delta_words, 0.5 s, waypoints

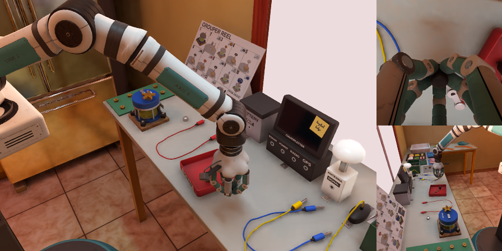R 85 724 650, 1 100 0, 21 0 98, 14, tips 0 -16 145, 15 -5 146, 9 12 145, -8 12 146, -14 -4 146. Camera 810, -3 60 80, 100 5 0

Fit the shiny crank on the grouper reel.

R left 60 up 50 away 100 ccw 15 open 16t500530477i459514459m475466462r525465458l541513460
